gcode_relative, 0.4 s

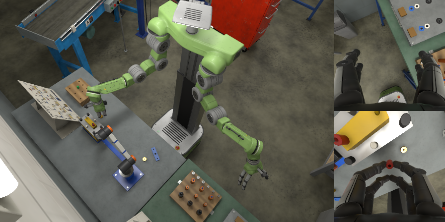R 552 -277 144, 0 0 -100, -50 -86 0, 10, tips 19 -12 146, 18 14 146, -18 6 145, -18 -5 145. L 270 719 261, 17 47 -87, 91 -42 -5, 126, tips 18 74 147, 18 -74 147, -18 -74 147, -18 74 147. Base. Camera 845 541 1505, -39 -32 -86, -68 73 4

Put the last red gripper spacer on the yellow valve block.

T1 G91 G1 X62.3 Y-22.5 Z67.4 A0.1 B0.2 C0.0 S0.0
